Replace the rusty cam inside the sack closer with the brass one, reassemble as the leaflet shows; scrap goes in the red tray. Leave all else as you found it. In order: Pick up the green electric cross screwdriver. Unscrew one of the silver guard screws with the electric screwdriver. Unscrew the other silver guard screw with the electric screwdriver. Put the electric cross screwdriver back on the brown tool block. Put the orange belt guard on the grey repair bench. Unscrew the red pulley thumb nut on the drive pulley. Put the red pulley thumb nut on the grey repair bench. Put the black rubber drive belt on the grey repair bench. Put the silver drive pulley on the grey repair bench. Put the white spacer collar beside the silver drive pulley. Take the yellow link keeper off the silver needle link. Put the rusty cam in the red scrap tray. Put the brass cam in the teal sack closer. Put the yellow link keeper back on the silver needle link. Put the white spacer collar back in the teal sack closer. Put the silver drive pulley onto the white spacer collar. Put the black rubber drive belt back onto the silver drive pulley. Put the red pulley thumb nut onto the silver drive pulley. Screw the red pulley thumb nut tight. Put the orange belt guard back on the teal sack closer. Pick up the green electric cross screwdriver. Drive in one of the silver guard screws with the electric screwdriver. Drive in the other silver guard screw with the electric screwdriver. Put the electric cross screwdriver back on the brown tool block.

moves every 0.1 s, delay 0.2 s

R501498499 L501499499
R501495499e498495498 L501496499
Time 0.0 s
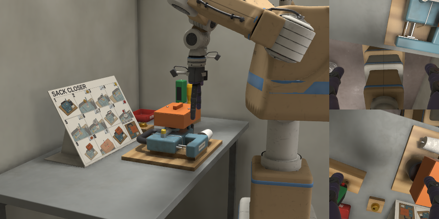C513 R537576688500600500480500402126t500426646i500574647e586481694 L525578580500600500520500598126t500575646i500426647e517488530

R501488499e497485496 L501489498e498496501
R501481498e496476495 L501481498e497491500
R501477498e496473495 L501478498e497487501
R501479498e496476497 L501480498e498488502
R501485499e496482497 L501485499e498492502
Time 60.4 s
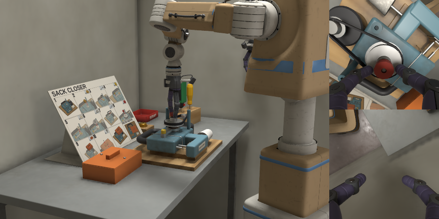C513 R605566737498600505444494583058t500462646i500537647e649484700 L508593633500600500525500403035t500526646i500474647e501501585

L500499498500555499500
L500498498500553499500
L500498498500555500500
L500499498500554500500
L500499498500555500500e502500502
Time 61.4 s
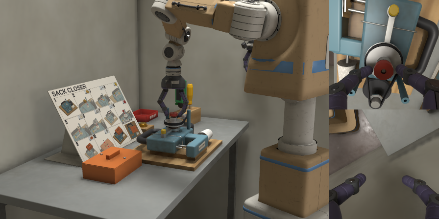C513 R605566737498600505444494583058t500462646i500537647e649484700 L508593633500600500404500529037t500527646i500474647e504493586

L500498498500554500500e500504501
L500499498500554500500
L500499498501553500500e502500502
L501499498501554500500e500504501
L501499498500553500500
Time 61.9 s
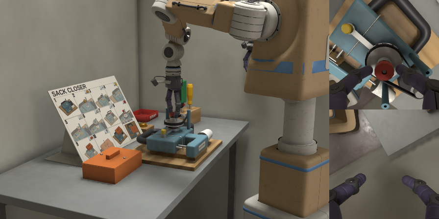C513 R605566737498600505444494583058t500462646i500537647e649484700 L508593633500600499465501594037t500527646i500474647e504493587

L500499499500554500500e502502503
L500498499501555500500e500504501
L500499498501553500500e500501500
L500499498500553500500e502500502
L500499498500553500500
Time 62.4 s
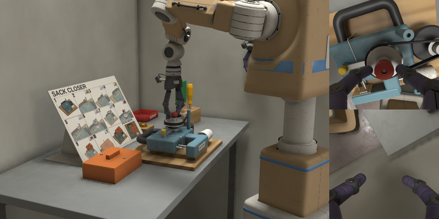C513 R605566737498600505444494583058t500462646i500537647e649484700 L508593633500600500569500573037t500527646i500474647e504493586

L500499498500550500500
L501498498500543500500
L500498498501526500500
hold
hold
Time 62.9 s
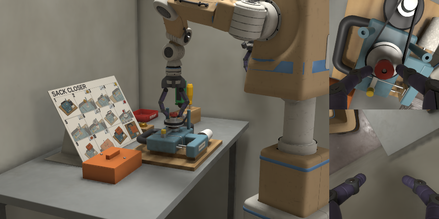C513 R605566737498600505444494583058t500462646i500537647e649484700 L508593633500600500600500494037t500527646i500474647e506490588

hold
Lt500495500i500505500
hold
Lt500495500i500505500
L500499498500497500500t500498500i500505500
L500499498500482500500t500501500i500506500
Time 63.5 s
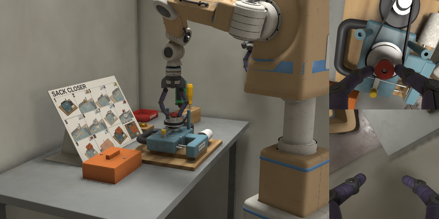C513 R605566737498600505444494583058t500462646i500537647e649484700 L508593633500600500600500491030t500523646i500477647e506490587

L500499499500465500500t500494498i500508497
L500499498500454500500t500488496i500516494
L501499498500449500500t500482494i500522490
L501498498500447500500
L500498498500447500500i500522491
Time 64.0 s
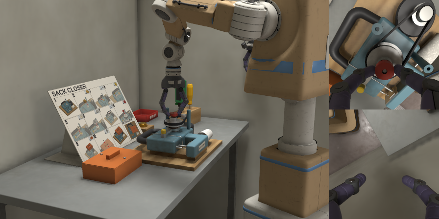C513 R605566737498600505444494583058t500462646i500537647e649484700 L508593633500600500594500535026t500522646i500480647e504493586

L500498498500447500500
L500498498500445500500
L500498498500445500500
L500498498500446500500
L500498498500446500500e501504502
